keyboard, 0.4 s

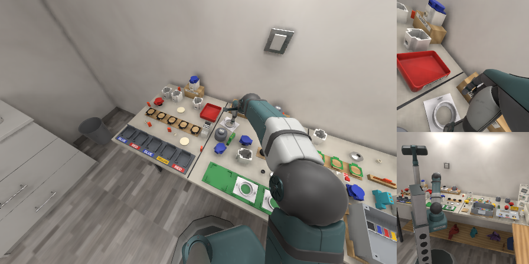R 190 559 500, -7 100 1, 16 0 99, 45, tips 15 6 124, 15 88 125, 6 44 74. Base. Head 76 55. Camera 633, 0 82 57, 100 0 0

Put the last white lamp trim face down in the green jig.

> f45 s1
